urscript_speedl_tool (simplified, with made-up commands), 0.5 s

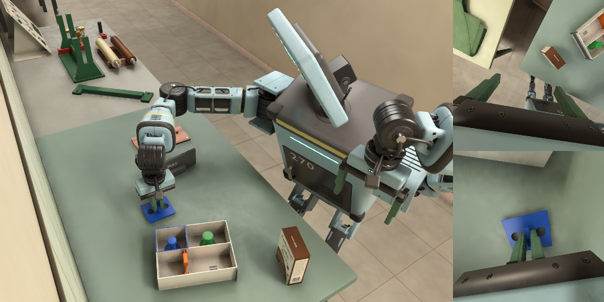R -184 887 782, 0 100 0, -86 0 -51, 10. L 321 580 536, 0 100 0, -72 0 69, 110. Base. Camera 1843, 3 64 77, 100 -4 0

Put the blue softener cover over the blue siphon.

right: speedl(in_tool([0.064, 0.010, -0.131, 0.03, 0.05, 0.21]), a=5)
right: rq_move(254)
left: speedl(in_tool([0.000, 0.000, 0.000, 0.00, 0.00, 0.00]), a=5)
left: rq_move(0)
set_base([0.000, 0.000, 0.000])
